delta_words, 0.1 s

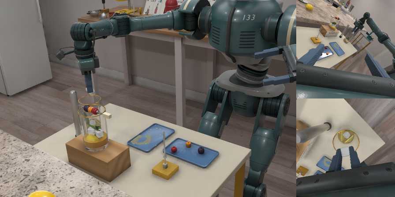R -244 521 1184, 0 100 -1, -27 1 96, 20. L 331 416 1027, -98 20 9, 1 -37 93, 110. Base. Camera 695, -2 44 90, 100 6 0

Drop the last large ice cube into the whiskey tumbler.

R left 4 down 4 tipaway 0 close 4 L right 0
